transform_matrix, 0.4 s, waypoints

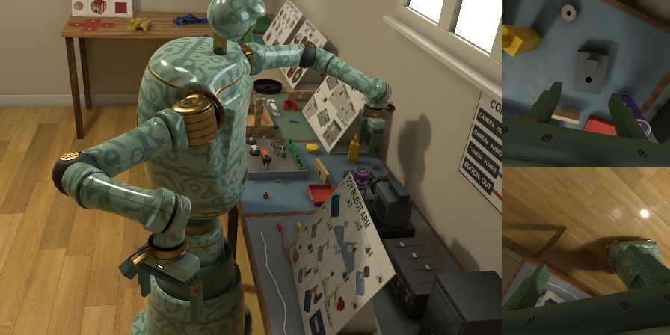R 127 -638 248, 1 1 -100, -94 35 0, 110. L 523 376 145, -2 1 -100, 46 -89 -2, 66. Base. Camera 379 -1350 982, -13 86 -50, 98 19 6
right matrix: -0.347 -0.938 0.005 0.127 -0.938 0.347 0.006 -0.638 -0.007 -0.003 -1.000 0.248; gripper: 0.110
left matrix: 0.886 0.463 -0.020 0.523 0.463 -0.886 0.008 0.376 -0.014 -0.017 -1.000 0.145; gripper: 0.066
base: 0.000 0.000 0.000

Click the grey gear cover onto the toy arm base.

right matrix: -0.347 -0.938 0.005 0.127 -0.938 0.347 0.006 -0.638 -0.008 -0.003 -1.000 0.248
left matrix: 0.856 0.517 -0.008 0.543 0.517 -0.856 0.010 0.376 -0.001 -0.013 -1.000 0.075
